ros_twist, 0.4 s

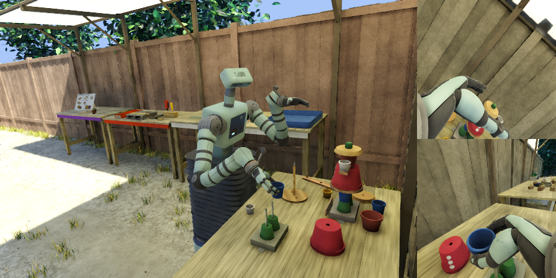R 550 -470 211, 74 26 -62, 33 -94 0, 43, tips 12 10 104, 17 66 105, 3 65 105. L 494 -29 471, 48 -87 -8, -87 -48 5, 81, tips 13 10 103, 18 -89 104, 3 -90 105. Base. Camera 922 -1418 728, -56 78 -28, 82 56 -8

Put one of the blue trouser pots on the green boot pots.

right_twist: {linear: {x: -0.045, y: -0.156, z: -0.009}, angular: {x: 0.00, y: 0.00, z: -0.34}}
right_gripper: {position: 0.028}
right_thumb: {thumb_x: 0.000, thumb_y: 0.000, thumb_z: 0.000}
right_index: {index_x: 0.000, index_y: 0.000, index_z: 0.000}
right_middle: {middle_x: 0.000, middle_y: 0.000, middle_z: 0.000}
left_twist: {linear: {x: 0.000, y: 0.000, z: 0.000}, angular: {x: 0.00, y: 0.00, z: 0.00}}
left_gripper: {position: 0.081}
left_thumb: {thumb_x: 0.000, thumb_y: 0.000, thumb_z: 0.000}
left_index: {index_x: 0.000, index_y: 0.000, index_z: 0.000}
left_middle: {middle_x: 0.000, middle_y: 0.000, middle_z: 0.000}
cmd_vel: {linear: {x: 0.000, y: 0.000}, angular: {z: 0.000}}
